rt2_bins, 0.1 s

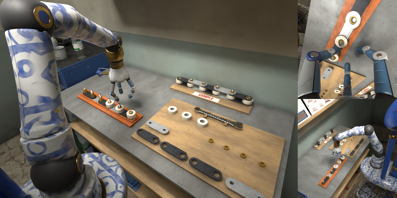R 449 196 104, 1 1 -100, 100 0 1, 52, tips 0 -34 147, 29 17 146, -30 17 147. Base. Camera 29 -342 542, 61 54 -58, 63 -78 -7

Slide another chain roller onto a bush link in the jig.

0 134 111 128 128 128 128 161 128 128 128 128 128 128 128 128 128 128 128 128
